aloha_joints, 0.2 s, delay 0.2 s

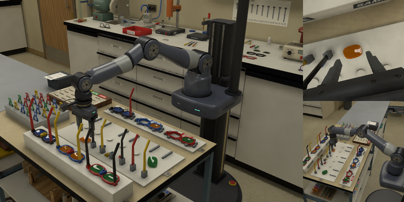R joints 10 74 25 0 80 -13, 721 -116 45, 0 0 -100, 6 -100 0, 62. Torso joints 540. Base. Camera 1452 892 730, -69 -60 -41, -66 75 1
[0.174, 1.298, 0.439, 0.001, 1.400, -0.230, 0.57, 0.540, 0.000, 0.000, 0.000]

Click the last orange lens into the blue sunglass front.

[0.173, 1.324, 0.420, 0.000, 1.401, -0.229, 0.57, 0.540, 0.000, 0.000, 0.000]
